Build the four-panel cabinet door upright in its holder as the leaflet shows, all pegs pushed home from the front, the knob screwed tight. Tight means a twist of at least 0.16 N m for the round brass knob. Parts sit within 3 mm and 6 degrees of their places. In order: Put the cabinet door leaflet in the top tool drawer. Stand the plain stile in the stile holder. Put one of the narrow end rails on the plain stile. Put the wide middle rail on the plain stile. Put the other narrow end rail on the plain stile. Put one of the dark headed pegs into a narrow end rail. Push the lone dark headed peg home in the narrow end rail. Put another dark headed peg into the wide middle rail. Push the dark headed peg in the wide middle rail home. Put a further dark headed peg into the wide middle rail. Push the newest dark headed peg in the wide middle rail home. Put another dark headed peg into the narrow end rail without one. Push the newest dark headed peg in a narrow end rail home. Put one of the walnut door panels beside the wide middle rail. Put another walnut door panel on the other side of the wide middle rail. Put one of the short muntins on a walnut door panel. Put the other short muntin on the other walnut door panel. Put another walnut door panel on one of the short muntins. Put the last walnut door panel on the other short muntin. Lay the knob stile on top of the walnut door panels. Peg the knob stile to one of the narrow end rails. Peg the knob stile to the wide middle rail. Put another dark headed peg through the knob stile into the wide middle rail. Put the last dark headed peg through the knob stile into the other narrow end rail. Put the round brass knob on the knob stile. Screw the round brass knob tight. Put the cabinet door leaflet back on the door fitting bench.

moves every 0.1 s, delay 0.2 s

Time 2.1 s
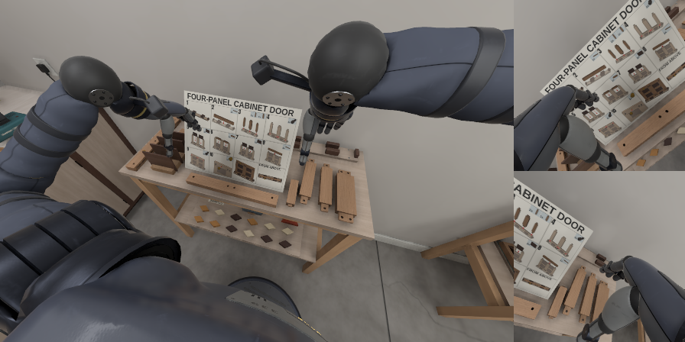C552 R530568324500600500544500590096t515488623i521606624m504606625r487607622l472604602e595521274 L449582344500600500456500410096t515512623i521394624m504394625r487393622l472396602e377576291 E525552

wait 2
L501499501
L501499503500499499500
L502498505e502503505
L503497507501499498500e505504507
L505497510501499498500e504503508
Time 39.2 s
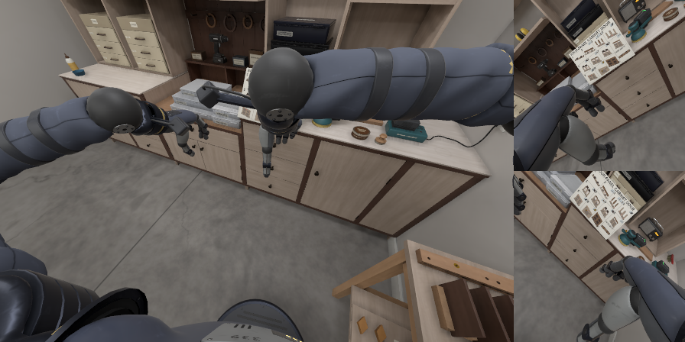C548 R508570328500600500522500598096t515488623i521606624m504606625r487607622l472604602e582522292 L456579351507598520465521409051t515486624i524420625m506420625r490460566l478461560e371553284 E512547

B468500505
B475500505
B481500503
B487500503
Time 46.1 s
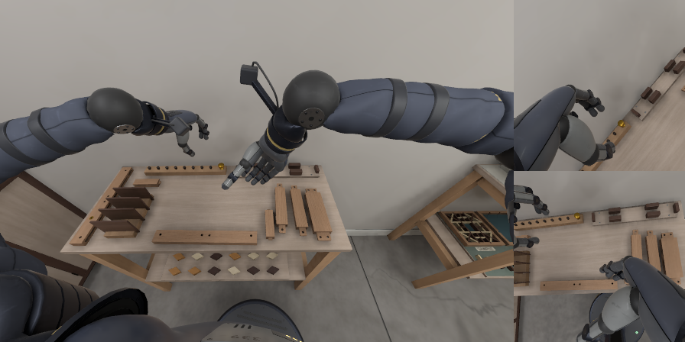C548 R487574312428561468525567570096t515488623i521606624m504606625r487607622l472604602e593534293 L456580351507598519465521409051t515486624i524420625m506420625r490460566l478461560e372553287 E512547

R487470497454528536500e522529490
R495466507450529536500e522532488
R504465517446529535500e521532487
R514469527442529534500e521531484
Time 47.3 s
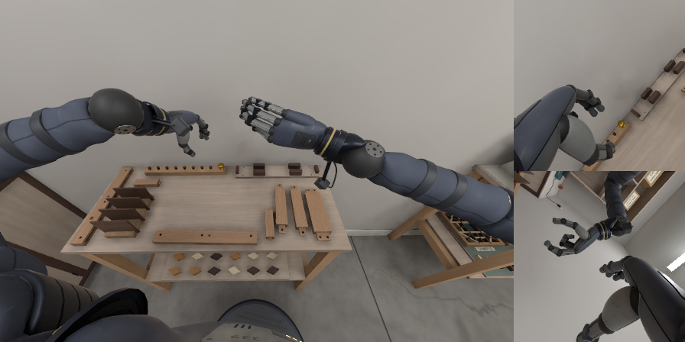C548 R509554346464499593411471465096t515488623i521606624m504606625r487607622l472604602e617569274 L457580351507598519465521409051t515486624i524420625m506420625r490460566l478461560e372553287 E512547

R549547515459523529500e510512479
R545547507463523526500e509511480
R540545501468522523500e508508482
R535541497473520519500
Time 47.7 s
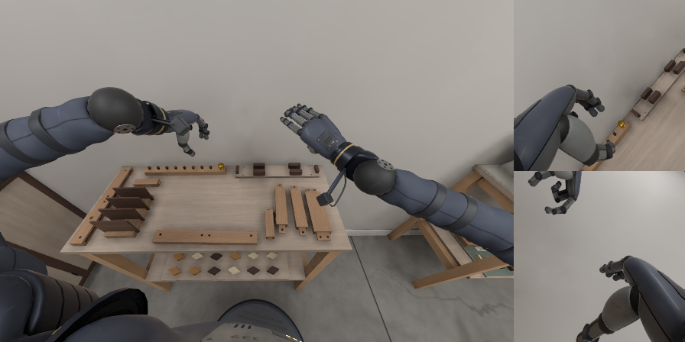C548 R532575354485549586435430529096t515488623i521606624m504606625r487607622l472604602e622576264 L457580351507598519465521409051t515486624i524420625m506420625r490460566l478461560e372553287 E512547

R529537494477517516500
R523530493481515513500
R518523494486512509500
R512516495491508506500e503499495
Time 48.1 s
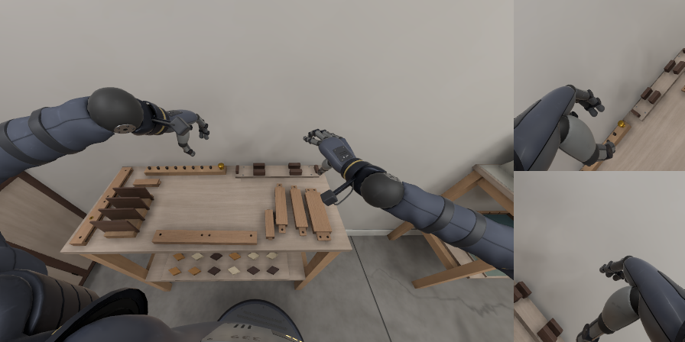C548 R546594351488575564470435570096t515488623i521606624m504606625r487607622l472604602e625579257 L457580351507598519465521409051t515486624i524420625m506420625r490460566l478461560e372553287 E512547

R507509497495505503500
hold
hold
hold
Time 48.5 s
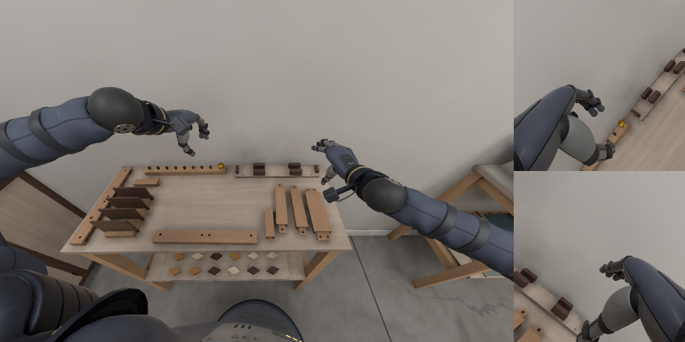C548 R551600349488582556483442580096t515488623i521606624m504606625r487607622l472604602e626580254 L457579351507598519465521409051t515486624i524420625m506420625r490460566l478461560e372553287 E512547

R489505495497500500500t500508501i500492501m500492500r500492500l500494503 L505507500495498501500t500495500i500505500m500505500
R476510490495501501500t500512501i500488501m500488500r500488500l500491505 L512515501490495502500
R464516486493502501500t500512501i500487501m500488500r500488500 L518524504484492503500i500505500m500505500
R456521483491503501500t500512500i500489500m500488500r500488500l501494503 L522531505479490503500t500496500i500505500m500505500
R451523480490503501500t500511500i500489500m500488500r500488500l501491503e467523532 L527536505476488504500
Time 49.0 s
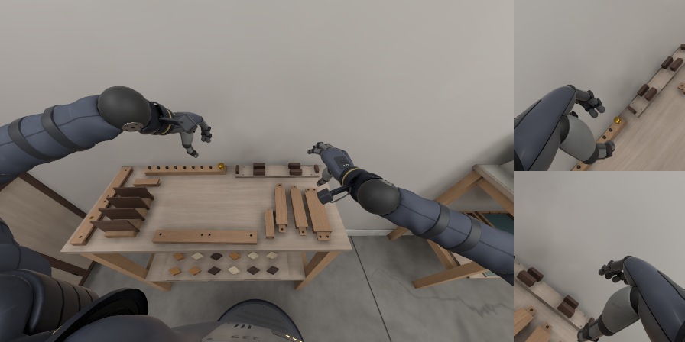C548 R546602347488584553484445582088t515495624i521597626m504599625r488599622l472599605e624582258 L459583351505599512468513406044t515483624i524423625m506424625r490460566l478461560e375554293 E512547

R449522479489503502500i500497500m500498500r500494500l501493502e462522532 L529539505474487505500t500497500
R448522479489503502500t500502500i500499500m500498500l500498501e457523530 L527537504476488504500t500495499i500503499m500502499r500500499l501500499
R448524479490503501500t500506500i500496500m500498500r500498500l500497500e453524526 L523532503479490504500t500498500i500501500m500500501l501500500
R448523478490502501500t501518498i500489499m500493499e451523522 L517525502484492503500t500496500i500503500m500502500
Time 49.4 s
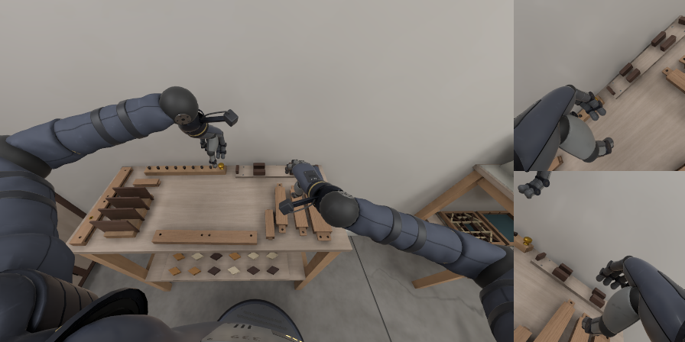C548 R525612338487590541489458590062t515509624i521585626m504586625r488585622l473589609e610592271 L470598352500597477485477404036t515479624i524428625m506429625r490460566l478461560e391556311 E512547

R448523478489502502500t500503500i500499500m500499500e449522517 L512517501489494502500t499502501i500499501m500499501
R448523478489503502500t500495500i500502500m500499500e447521513 L506508500495497501500t499501501i500499500m500499500
R449523478490503501500e446519508 Lm500499500
R449523479490503501500e447517504 L500500500500500500500
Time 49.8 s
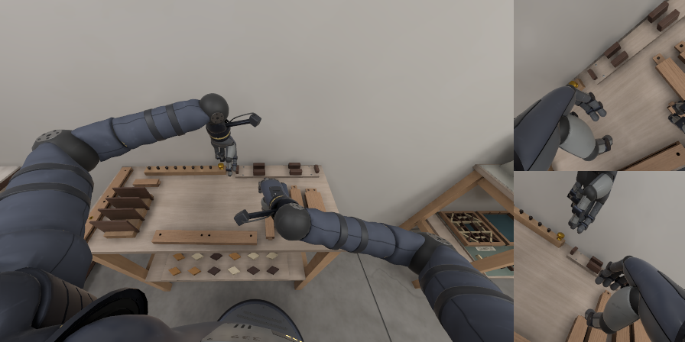C548 R499624328486596525494474597049t515518624i521580625m504583625r488584622l473586609e583605282 L478609352500588452499452412032t515477624i524430626m506429625r490460566l479461559e404561320 E512547

R449522479490503502500e448515500
R450522479490503502500e452507502 L500500500
R454521481491502502500e458499504
R464517485493502502500e467500500
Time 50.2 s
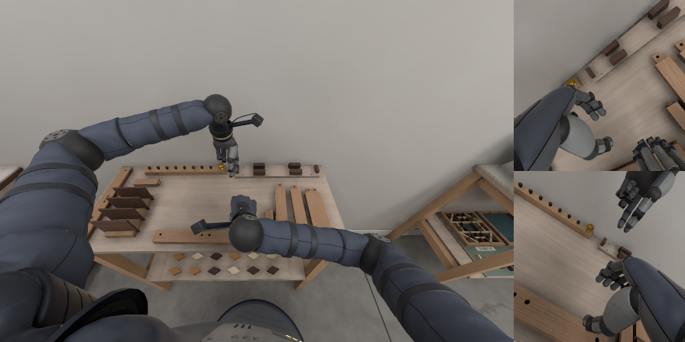C548 R479633319485598512499488599057t515511624i521583625m504583625r488584622l473586609e565610283 L479610352500587451500451413034t515478625i524429625m506429625r490460566l479461559e405561320 E512547

R475511489495501501500
R487506494497500500500
R496502498 L500500500
L500500500
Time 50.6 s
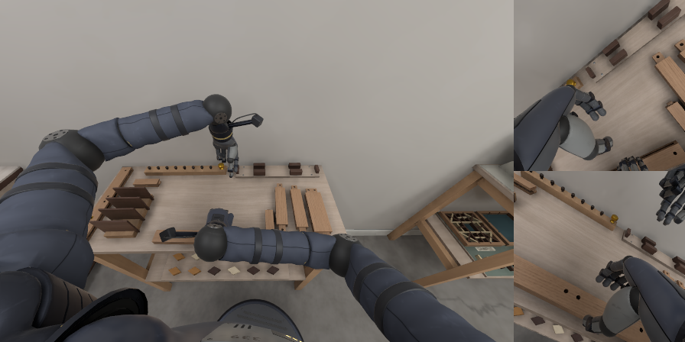C548 R463641312483599502502499600057t515511624i521583625m504583625r488584622l473586609e550611283 L479610352500588452500452412034t515478625i524429625m506429625r490460566l479461559e405561320 E512547

R501499500500500501500
hold
R500502500
R500511500
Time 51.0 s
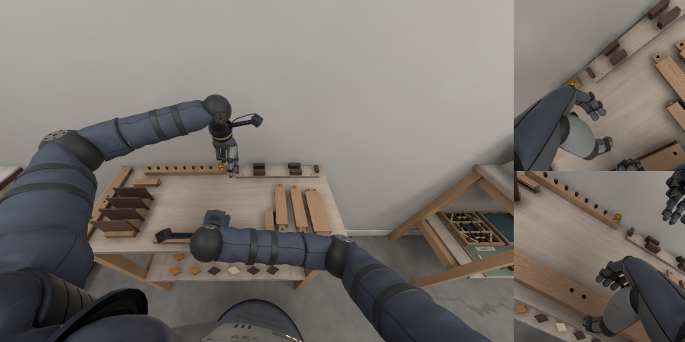C548 R462641312483598500502500600057t515511624i521583625m504583625r488584622l473586609e549611283 L478610352500588452500452412034t515478625i524429625m506429625r490460566l479461559e404561320 E512547

R501520500500501500500
R501522500
R501520500
R501512500
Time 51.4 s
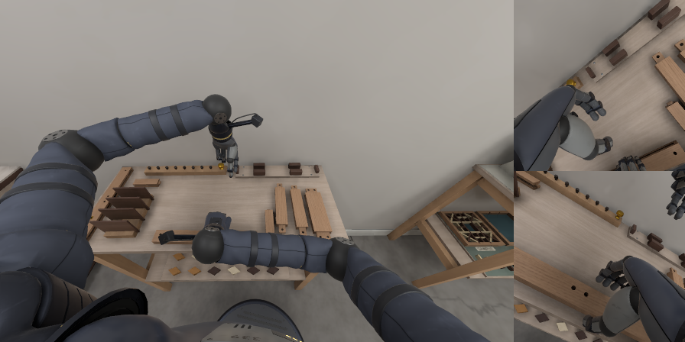C548 R462646312482598500503500600057t515511624i521583625m504583625r488584622l473586609e549612281 L478610352500588452500452412034t515478625i524429625m506429625r490460566l479461559e404561320 E512547

hold
R500500500
hold
Rt500505500i500496500m500496500r500496500l500495500
Ri500495500m500495500r500495500
Rt500505500i500495500m500495500r500495500l500495500
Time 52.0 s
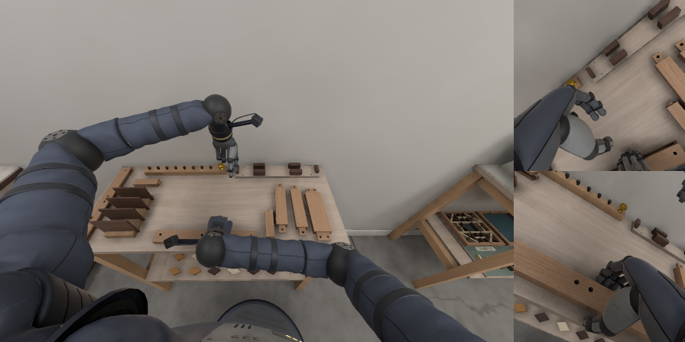C548 R462651312482598501503500600057t515511624i521583625m504583625r488584622l473586609e550614280 L478610352500588452500452412034t515478625i524429625m506429625r490460566l479461559e404561320 E512547

Rt500504500i500495500m500495500r500495500l500495500
Rt500504500i500495500m500495500r500495500l500495500
Rt500504500i500495500m500495500r500495500l500495500
Rt500504500i500495500m500495500r500495500l500495500
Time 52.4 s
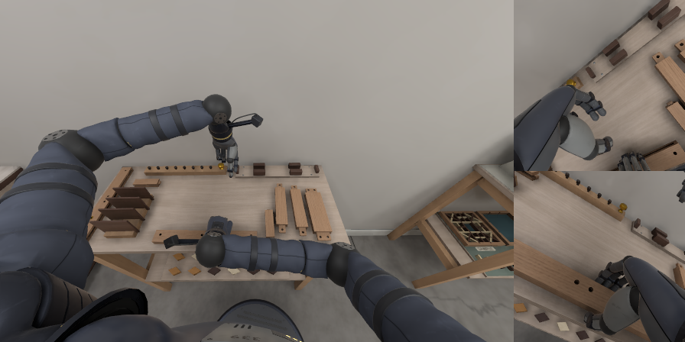C548 R462651312482598501503500600046t515516624i521577625m504577625r488578622l473579609e550614280 L478610352500588452500452412034t515478625i524429625m506429625r490460566l479461559e404561320 E512547

Rt500504500i500498500m499500500r500495500l500495500
Rt500509498i500495499m500498499r500495500l500496500
Rt501520496i500491498m500496499r500497499
R500498499t502529492i500486496m501493498r500496499
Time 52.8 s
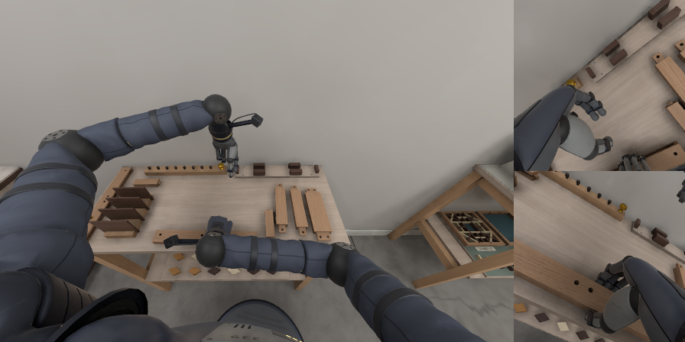C548 R462651312482598501503500600039t515518624i521572626m504573625r488572622l473572609e550614280 L478610352500588452500452412034t515478625i524429625m506429625r490460566l479461559e404561320 E512547

R500491500e500496505
R501481501501500500500t502529492i499484496m500491498e500493508
R508473507507500500500t501528492l500498500e507491509
R516469512513500500500e515490510
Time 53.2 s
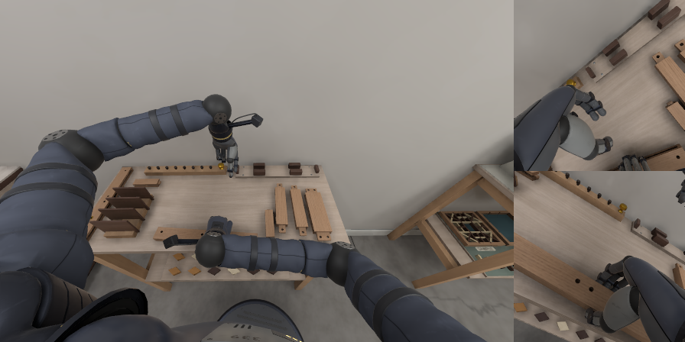C548 R462649312482598501503500600035t516521624i521571625m504572625r487571622l473571609e550613281 L478610352500588452500452412034t515478625i524429625m506429625r490460566l479461559e404561320 E512547

R525465517521500500500
R532462519526499500500e532496502
R535463523529499500500e536496500
R533468527529499500500e537490503
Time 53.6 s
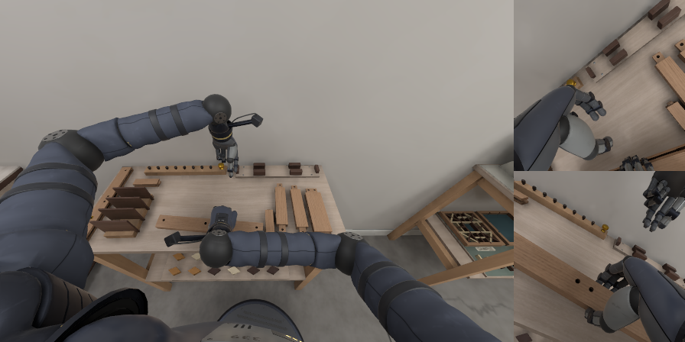C548 R468637317483597520503480598035t516521624i521571625m503571625r487571622l472570609e556609285 L478610352500588452500452412034t515478625i524429625m506429625r490460566l479461559e405561320 E512547

R526478532527499500500e532487505
R519489536523500501500e524489503 L500500500
R512498533518500500500e514493502
R507502526512500500500t500529491m501493498r501496499l501499500e507496501
